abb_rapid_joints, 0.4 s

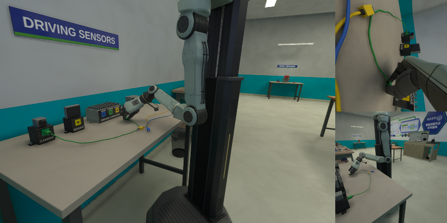R joints 82 -13 122 40 -73 -105, 266 -394 18, 11 -66 -74, 99 17 0, 1, tips 19 43 149, 21 74 151, 8 53 89, -13 49 79. Torso joints 637. Base. Camera 601 628 351, -52 -81 -26, -85 53 3
MoveAbsJ [81.6,-12.9,121.9,40.2,-72.7,-105.3], vmax, fine, tool0;
g_MoveTo 1.2;
Set_thumb [19.2,43.2,149.0];
Set_index [20.8,74.4,150.6];
Set_middle [8.0,52.7,88.7];
Set_ring [-13.4,48.6,79.0];
Set_torso [637.0];
Set_base [0.0,0.0,0.0];

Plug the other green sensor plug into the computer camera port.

MoveAbsJ [81.7,-11.7,124.3,40.2,-76.5,-103.9], vmax, fine, tool0;
g_MoveTo 0.0;
Set_thumb [21.3,61.9,142.4];
Set_index [24.0,55.4,144.1];
Set_middle [8.1,52.8,81.7];
Set_ring [-13.4,48.6,73.0];
Set_base [0.2,0.0,0.0];
